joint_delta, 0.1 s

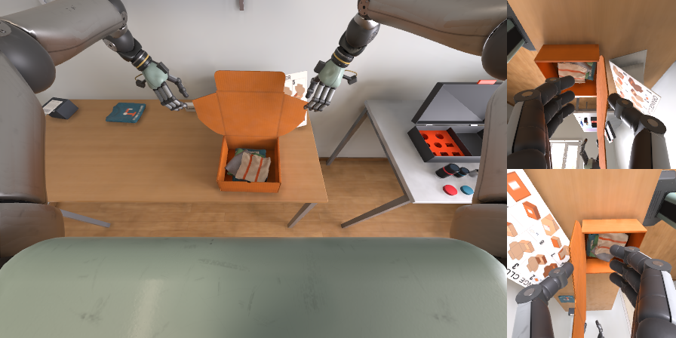R joints 108 29 -117 64 -70 37 -54, 666 -216 1191, -1 31 -95, -100 -3 0, 51, tips 0 -35 145, 23 34 146, 0 34 147, -23 34 147. L joints 103 28 -124 42 -71 56 -77, 687 281 1179, -3 -47 -88, 99 -11 3, 47, tips 0 33 145, 23 -32 147, 0 -32 147, -23 -32 147. Torso joints 912. Base. Head 0 60. Camera 124 0 1621, 49 0 -87, 0 -100 0

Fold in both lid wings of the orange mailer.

R486461482411499545483499t500500500i500500500m500500500r500500500 L478430401381543629539503t500501500i500499500m500499500r500500500 B500500500
